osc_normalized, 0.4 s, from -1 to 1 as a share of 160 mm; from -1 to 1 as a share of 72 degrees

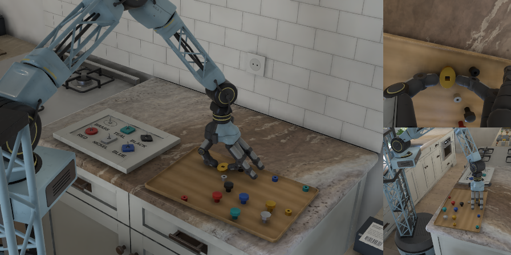R 673 -386 926, -2 -7 -100, -15 -99 7, 34, tips 0 -30 158, 30 125 157, 0 28 160, -30 122 160. Camera -863 -718 1913, 85 25 -47, 29 -96 2

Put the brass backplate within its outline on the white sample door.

[-0.002, -0.006, 0.015, 0.000, 0.000, 0.000, 0.68, 0.000, 0.028, 0.002, 0.000, 0.000, 0.000, 0.000, -0.033, -0.001, 0.000, 0.000, 0.000]
